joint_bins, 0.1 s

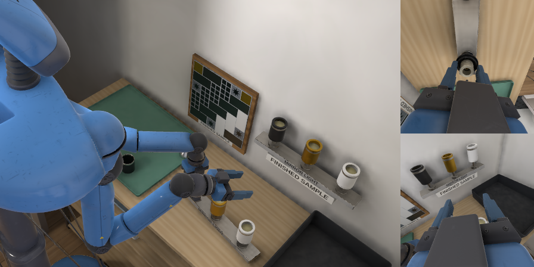R joints 29 -11 142 0 -60 0, 468 -427 359, 83 -45 -32, -48 -88 0, 72. L joints -42 43 43 0 -86 -68, 522 -176 93, 0 0 -100, -94 33 0, 46. Torso joints 807. Base. Camera -364 -881 1573, 54 42 -73, 68 -73 8

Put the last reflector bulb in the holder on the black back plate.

128 128 128 128 128 128 196 129 127 135 129 122 129 124 128 128 128 128
